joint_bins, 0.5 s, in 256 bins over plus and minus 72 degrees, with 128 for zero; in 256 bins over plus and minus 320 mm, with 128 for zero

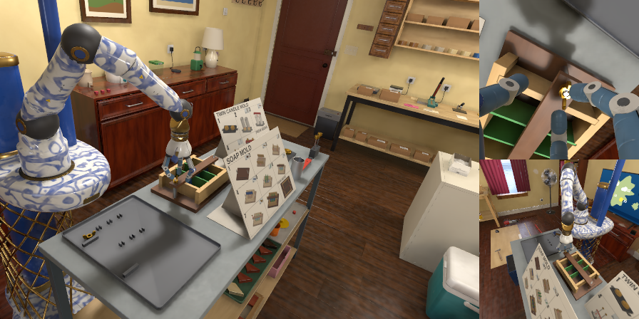R joints -5 34 44 110 -30 49 -118, 392 278 966, -1 1 -100, -100 -4 1, 41, tips 0 -44 147, 18 10 147, -18 10 147. Torso joints 583. Base. Camera 998 -430 1549, -40 79 -47, 85 51 13

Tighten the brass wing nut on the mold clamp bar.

138 140 147 127 109 136 52 74 128 128 128 128 128 128 128 128 128 128 128 128 128
